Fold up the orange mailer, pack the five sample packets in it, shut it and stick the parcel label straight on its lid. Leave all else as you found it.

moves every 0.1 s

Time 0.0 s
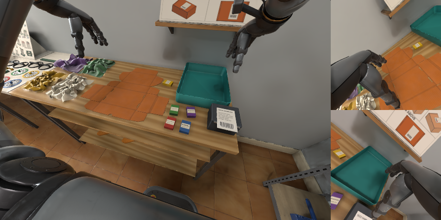C549 R560543345500600501527499596096t517487622i529606624m506607625r482607621e611535265 L431538358500600500475500403096t517513622i529394623m506393625r482393621e383551283 E515548

hold
R500498500 L500498500
R500493500e500493500 L500493500e500493500
R500487500e500486500 L500486500e500487500
R500481499e500481500 L500481499e500481500
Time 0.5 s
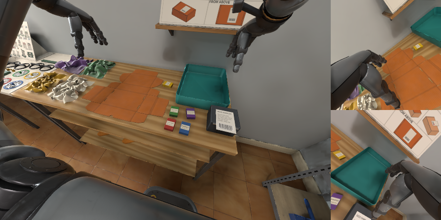C549 R560543345500600501527500596096t517487622i529606624m506607625r482607621e611536265 L431538358500600500475500403096t517513622i529394623m506393625r482393621e383552283 E515548

R500476499e499479501 L500477499e500477501
R500474500e499477501 L500475500e500476501
R500476500e500477500 L500476500e500476500
R500477500e500477500 L500477500e500477500
R500479500e500478500 L500478500e500479500
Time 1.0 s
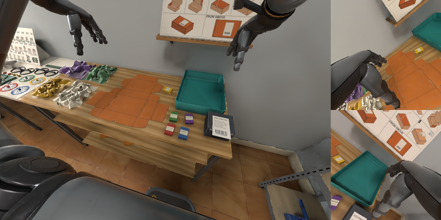C549 R560542345500600501527499596096t517487622i529606624m506607625r482607621e611535265 L431536358500600500475500403096t517513622i529394623m506393625r482393621e383551283 E515548

R500478500e500479500 L500478500e500478500
R500479500e500479500 L500479500e500479500
R500480500e501480499 L500480500e500480500
R500481499e501480499 L500480499e500480500
R500479499e500479500 L500479499e500480500
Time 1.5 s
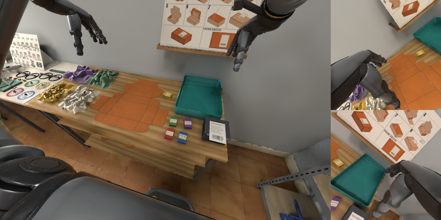C549 R560542345500600501527499596096t517487622i529606624m506607625r482607621e611535265 L431537358500600500475500403096t517513622i529394623m506393625r482393621e383551283 E515548

R500478500e500479500 L500479500e500479500
R500480500e500480500 L500481500e500480500
R500485500e501483499 L500485500e500484499
R501492500e502488498 L500491500e499491500
hold
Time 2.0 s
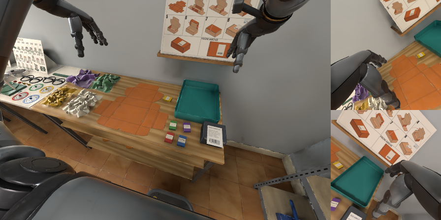C549 R560543345500600501527499596096t517487622i529606624m506607625r482607621e611535265 L431538358500600500475500403096t517513622i529394623m506393625r482393621e383551283 E515548

hold
hold
hold
hold
R499499500
R497500500500500502500
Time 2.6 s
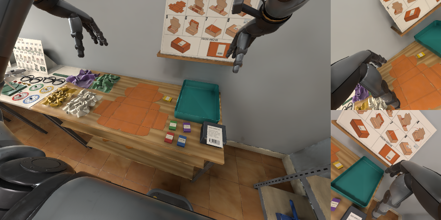C549 R559543345499600501527500596096t517487622i529606624m506607625r482607621e611535265 L431538358500600500475500403096t517513622i529394623m506393625r482393621e383551283 E515548

R494501500500499505500
R489502500501498508500
R484503500501497512500e503507498
R478503499501497516500e504506496
R474501498501497521500e505509495
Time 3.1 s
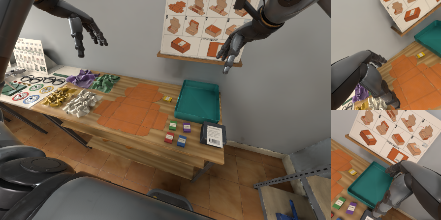C549 R551545345481598502522503597096t517487622i529606623m506607625r482607621e612538264 L431538358500600500475500403096t517513622i529394623m506393625r482393621e383551283 E515548

R471498497501497526500e505513495
R468493496500498530500e505515495
R467487495498499534500e505517495
R469479494496501539500e506516492
R474471494494502544500e507519490
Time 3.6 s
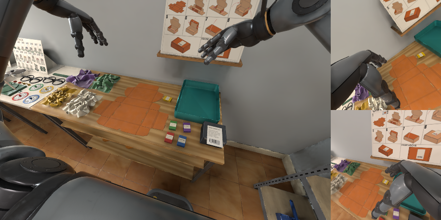C549 R531536342424565499513518597096t517487622i529606623m506607625r482607621e615545261 L431538358500600500475500403096t517513622i529394623m506393625r482393621e383551283 E515548

R482462495492504547500e507521489
R493454498490506551500e507521487
R508450502486508554500e507523485
R525448508483510557500e506524484
R542452515480511559500e505523484
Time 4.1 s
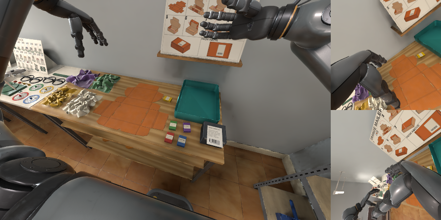C549 R534507344404472508494546588096t517487622i529606623m506607625r482607621e619557254 L431538358500600500475500403096t517513622i529394623m506393625r482393621e383551283 E515548

R556461520478511561500e504522484
R562475523475509562500e502525485
R558493522473507562500e499527488
R546511520471503562500
R530529517468499561500
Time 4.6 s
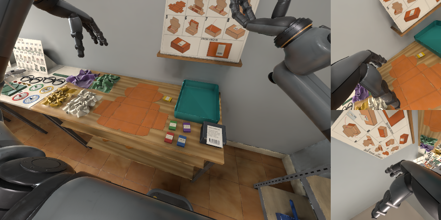C549 R565500357483415550441550564096t517487622i529606623m506607625r482607621e619570247 L431538358500600500475500403096t517513622i529394623m506393625r482393621e383551283 E515548

R517544513466497560500e488534497
R509559509464497558500e485536497
R507572505461498557500e485535494
R512582501459501558500e487531489
R520585495460506556500e490525485
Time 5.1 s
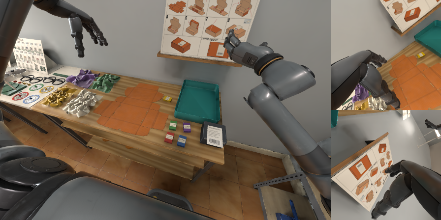C549 R575540361544490589410497544096t517487622i529606623m506607625r482607621e612588243 L431538358500600500475500403096t517513622i529394623m506393625r482393621e383551283 E515548

R526581490464512551500e493520482
R528574486468516546500e496515481
R527566482472518542500e497512481
R524559478475519538500e497511482
R520553475478520534500e497509483
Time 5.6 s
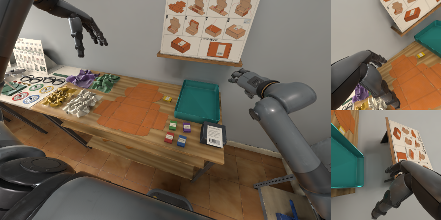C549 R589581351540571558447466578096t517487622i529606623m506607625r482607621e609597233 L431538358500600500475500403096t517513622i529394623m506393625r482393621e383551283 E515548

R517548474480520531500e497507484
R513541475481519527500e497506486
R510535476483518523500e498505488
R508530477485517519500e498504488
R506525480488515516500e498503490
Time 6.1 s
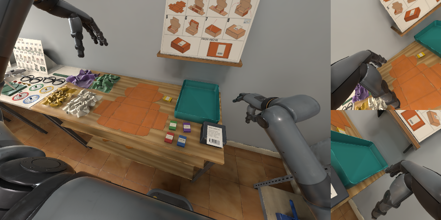C549 R595602336513597521492480598096t517487622i529606623m506607625r482607621e608600225 L431538358500600500475500403096t517513622i529394623m506393625r482393621e383551283 E515548

R504519483490512513500e499502492
R504514486492510510500e499502494
R503510489494507507500e499501496
R501507493496504504500e500500497
hold
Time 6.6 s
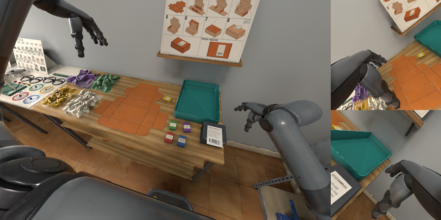C549 R595609330500600509508491599096t517487622i529606623m506607625r482607621e607601221 L431538358500600500475500403096t517513622i529394623m506393625r482393621e383551283 E515548

R500500500499501500500
hold
R500500500
hold
L507514501500501500500
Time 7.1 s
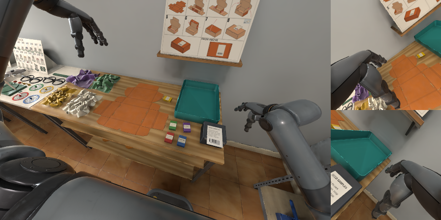C549 R595609330501600508509492599096t517487622i529606623m506607625r482607621e607601221 L431539358500600500474500403096t517513622i529394623m506393625r482393621e383551283 E515548

L517536503501502500500
L524551505502503499500
L525554506502504499500
L525554505502504500500
L525553504502504500500
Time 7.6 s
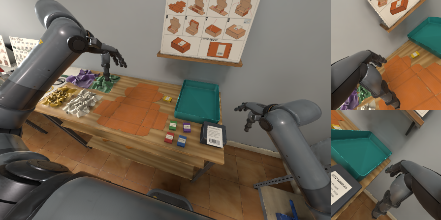C549 R595609330501600508509492599096t517487622i529606623m506607625r482607621e607601221 L445566361501600503468503405096t517513622i529394623m506393625r482393621e383565281 E515548

L525553504502504499500
L525553505502504499500
L525553505502503499500
L525553505502503499500
L525553505502504499500
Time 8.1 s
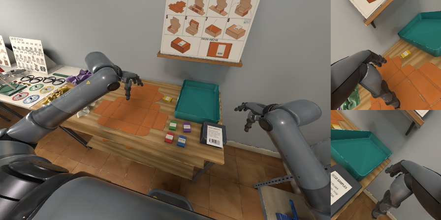C549 R595609330501600508509492599096t517487622i529606623m506607625r482607621e607601221 L459595363503600507461507408096t517513622i529394623m506393625r482393621e385577278 E515548

L524553505502504499500
L518540503
L508518502501501500500
hold
hold
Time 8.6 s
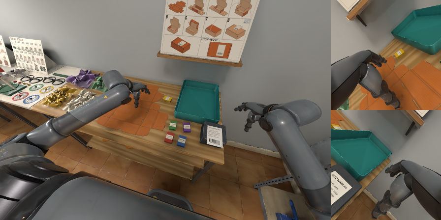C549 R595609330501600508509492599096t517487622i529606623m506607625r482607621e607601221 L465609364503600508458509410096t517513622i529394623m506393625r482393621e389584278 E515548

hold
hold
hold
B500500495
B500500488
B500500478
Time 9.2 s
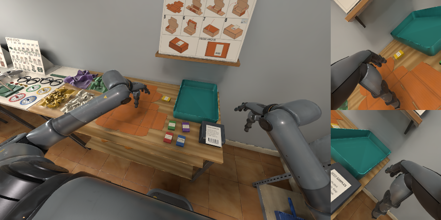C549 R596609330501600508509492599096t517487622i529606623m506607625r482607621e607601222 L465609364503600508458509410096t517513622i529394623m506393625r482393621e388584277 E515548

R502500499 B500500469
B500500462
L502500500 B500500455
B500500449
B500500443
